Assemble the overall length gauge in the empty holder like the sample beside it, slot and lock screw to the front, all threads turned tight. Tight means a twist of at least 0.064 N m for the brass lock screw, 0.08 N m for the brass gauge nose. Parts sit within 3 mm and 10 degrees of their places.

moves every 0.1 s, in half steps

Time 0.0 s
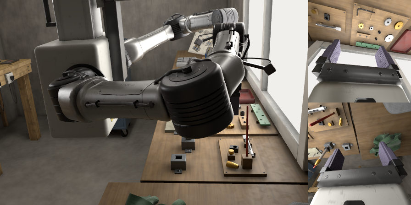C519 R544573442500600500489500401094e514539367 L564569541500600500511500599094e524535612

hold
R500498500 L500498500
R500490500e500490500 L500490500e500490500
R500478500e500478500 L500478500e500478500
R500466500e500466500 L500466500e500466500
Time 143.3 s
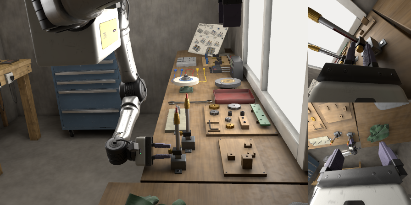C519 R544519442500600500489500401094e514485367 L505623480599500486493587451024e472592561

L500500500397500513500
L500500500399500513500e494500502
L500500500401500512500
L502500499399500513500
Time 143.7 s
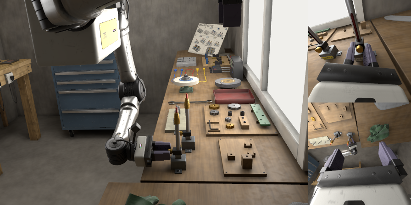C519 R544518442500600500489500401094e514485367 L505623480599500486487531406024e471593561

L500500500400500514500e496500501
L498500501400500514500
L500500500399500513500
L498500501399500513500
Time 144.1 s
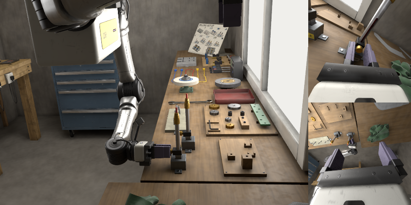C519 R544518442500600500489500401094e514485367 L505623480599500486487460409024e469593561

L500500500399500513500e498500501
L500500500404500513500
L502500499419500510500
L500500500440500508484
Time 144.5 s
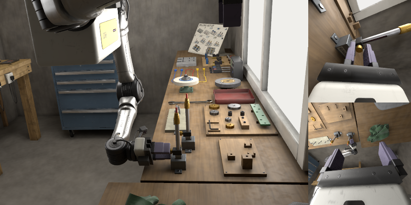C519 R544518442500600500489500401094e514485367 L505623480599500486493412454024e468593561

L500500500466500504500
L500500500490500501500
L500500500536500495500e508500500
L500500500581500490500
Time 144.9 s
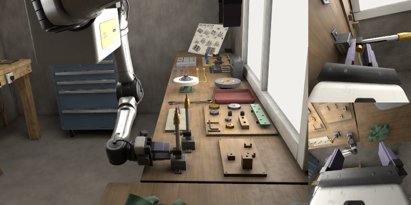C519 R544519442500600500489500401094e514485367 L505623480599500486494409459018e468593561

L500500500603500487500
L500502500609500487500
L501502502609500487500e508500500
L501502504605500486500
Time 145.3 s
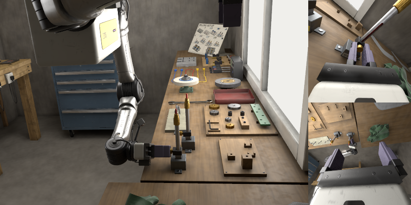C519 R544519442500600500489500401094e514485367 L505623479599500486487463408016e469593561

L501500504586500488500
L501502502567498492500
L501502502542498495500
L501500502524498497500
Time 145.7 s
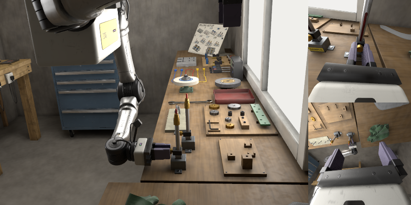C519 R544518442500600500489500401094e514485367 L505623479599500486486510401016e470593561

hold
hold
hold
L501500502494500502500
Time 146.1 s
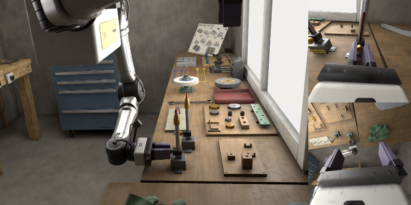C519 R544518442500600500489500401094e514485367 L505623479599500486486514402016e470593561

L501500502490500501513e506498500
L501500502492500500500
hold
hold
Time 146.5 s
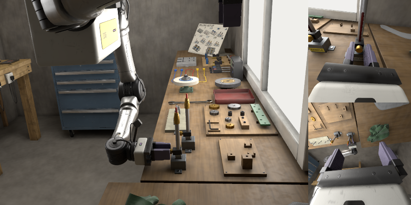C519 R544518442500600500489500401094e514485367 L505623480599500486486509401029e470593561

hold
hold
hold
hold
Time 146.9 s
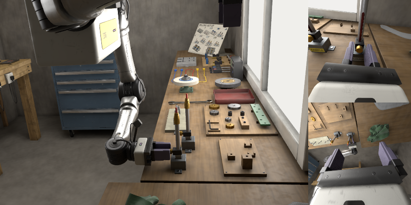C519 R544519442500600500489500401094e514485367 L505623480599500486486509401029e470593561

hold
hold
hold
hold
L482500503
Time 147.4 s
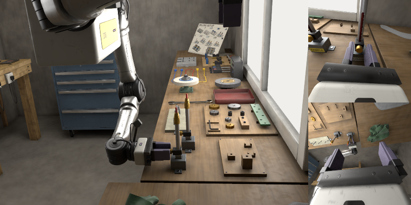C519 R544518442500600500489500401094e514485367 L505623480599500486486509401029e470593561

L464500505
L450496507
L451488505
L445482507
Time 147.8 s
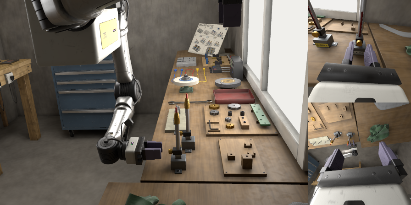C519 R544518442500600500489500401094e514485367 L497622481599500486486509401029e466593562

L440482508
L442484508e475500506
L456486505
L476492503
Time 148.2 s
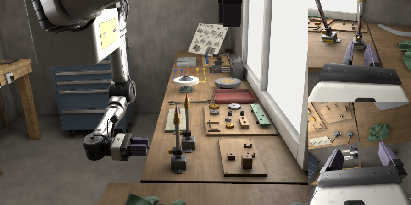C519 R544518442500600500489500401094e514485367 L486618482599500486486509401029e460593564

hold
hold
hold
hold
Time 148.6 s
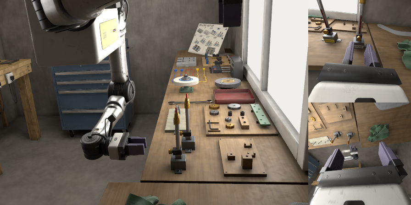C519 R544518442500600500489500401094e514485367 L484618483599500486486509401029e459593564

hold
hold
hold
hold
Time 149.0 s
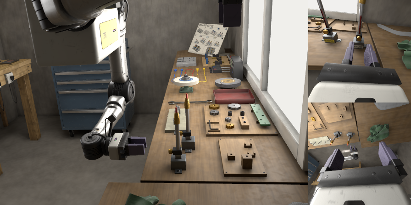C519 R544518442500600500489500401094e514485367 L484618483599500486486509401029e459593564

hold
hold
hold
hold
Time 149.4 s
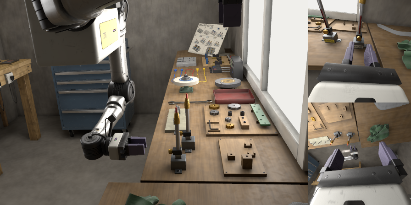C519 R544518442500600500489500401094e514485367 L484618483599500486486509401029e459593564

done
